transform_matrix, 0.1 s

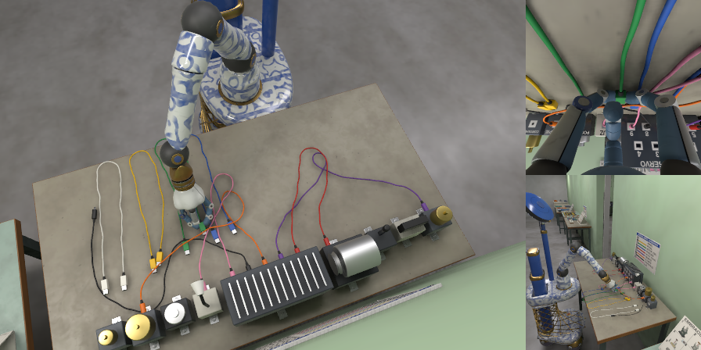R 521 -285 13, 55 -3 -83, 44 86 26, 15, tips 0 -2 145, 13 20 141, 18 -10 95. Base. Camera 860 -229 1086, -37 16 -92, 34 94 2
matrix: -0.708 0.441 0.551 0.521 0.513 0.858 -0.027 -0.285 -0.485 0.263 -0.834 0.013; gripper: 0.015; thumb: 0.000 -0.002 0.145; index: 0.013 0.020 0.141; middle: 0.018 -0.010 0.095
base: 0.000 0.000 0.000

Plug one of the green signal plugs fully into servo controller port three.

matrix: -0.710 0.441 0.549 0.521 0.513 0.858 -0.026 -0.284 -0.482 0.264 -0.836 0.010; gripper: 0.000; thumb: 0.000 -0.001 0.142; index: -0.002 -0.003 0.129
base: 0.000 0.000 0.001
